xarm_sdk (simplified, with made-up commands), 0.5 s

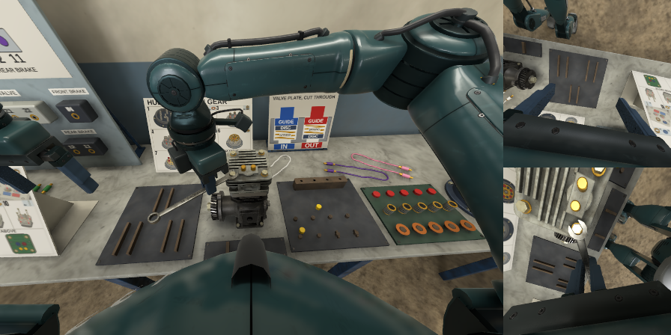R 332 91 1038, -1 1 -100, -78 -62 0, 10. L 301 356 1079, 0 0 -100, 0 100 0, 110. Base. Head 0 46. Camera 110 0 1322, 70 0 -72, 0 -100 0
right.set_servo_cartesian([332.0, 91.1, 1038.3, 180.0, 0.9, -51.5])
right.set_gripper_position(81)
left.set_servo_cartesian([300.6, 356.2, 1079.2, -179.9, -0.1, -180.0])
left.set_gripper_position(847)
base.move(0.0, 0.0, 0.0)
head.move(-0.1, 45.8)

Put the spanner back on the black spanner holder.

right.set_servo_cartesian([320.8, 98.1, 1045.6, 179.9, 0.9, -49.6])
right.set_gripper_position(0)
left.set_servo_cartesian([300.7, 356.4, 1079.3, -179.9, -0.1, -180.0])
base.move(0.0, -0.1, 0.0)
head.move(-0.2, 45.7)
